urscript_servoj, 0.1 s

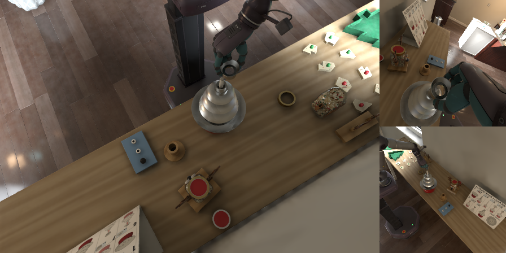R joints 39 21 44 109 122 -70 -43, 480 -131 1205, 20 -4 -98, -18 -98 0, 25, tips 15 18 124, 16 72 125, 6 45 63, -10 42 56, -22 42 51. Torso joints 852. Base. Camera 769 -374 1776, -32 10 -94, 48 88 -7
servoj([0.6734, 0.3626, 0.7744, 1.8995, 2.1246, -1.2164, -0.7515])
rq_move(188)
set_thumb([0.015, 0.018, 0.124])
set_index([0.016, 0.072, 0.125])
set_middle([0.006, 0.045, 0.063])
set_ring([-0.010, 0.042, 0.056])
set_little([-0.022, 0.042, 0.051])
set_torso([0.852])
set_base([0.000, 0.000, 0.0000])

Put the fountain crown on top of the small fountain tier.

servoj([0.7189, 0.3778, 0.7769, 1.9047, 2.0937, -1.2047, -0.7515])
rq_move(229)
set_thumb([0.016, 0.032, 0.122])
set_index([0.017, 0.057, 0.122])
set_ring([-0.011, 0.043, 0.056])
set_little([-0.021, 0.041, 0.051])
